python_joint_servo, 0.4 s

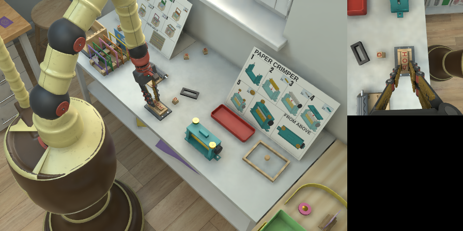R joints -18 36 17 119 -58 20 -23, 461 60 802, 5 -29 -96, -99 -16 0, 26. Torso joints 258. Camera -84 -877 2254, 32 46 -83, 82 -57 0
arm.servo_j([-0.323, 0.630, 0.289, 2.079, -1.020, 0.346, -0.405])
arm.gripper.move(0.026)
torso.move(0.258)

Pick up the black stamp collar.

arm.servo_j([-0.323, 0.615, 0.262, 2.102, -0.972, 0.357, -0.455])
arm.gripper.move(0.055)
